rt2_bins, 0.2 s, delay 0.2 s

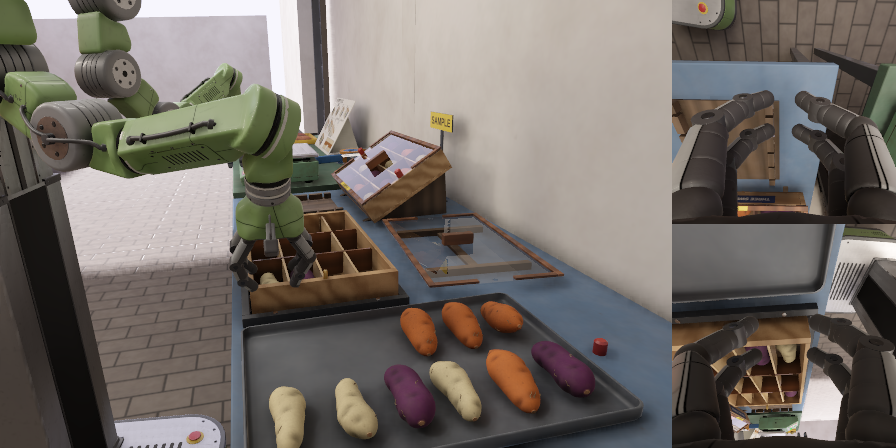R 432 -285 110, -5 37 -93, -100 -9 2, 46, tips 18 -31 147, 18 31 147, -18 31 146, -18 -31 147. L 276 539 142, 0 0 -100, -12 99 0, 19, tips 19 17 146, 18 -17 146, -18 -17 146, -18 16 147. Base. Camera 489 -951 398, 6 95 -31, 100 -8 -4

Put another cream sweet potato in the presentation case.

0 132 92 128 121 127 129 161 128 128 128 128 128 128 128 128 128 128 128 128 128 128 128 128 128 128 217 128 128 128 128 128 128 128 128 128 128 128 128 128 128 128
